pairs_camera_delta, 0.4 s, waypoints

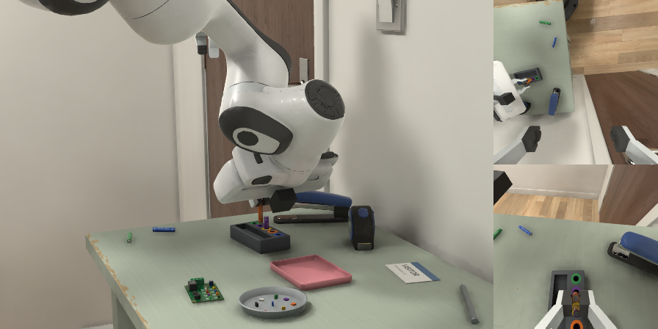R 25 59 1410, -32 55 77, 89 -11 44, 8. L -73 -215 1539, 2 98 20, -27 -19 94, 80. Camera 1217, -3 -98 -20

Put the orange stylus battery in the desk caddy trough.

R: position x=-16 y=-3 z=-6 rotation rx=-13.5 ry=+1.4 rz=-7.0 grip=-8 | L: position x=+0 y=+0 z=+0
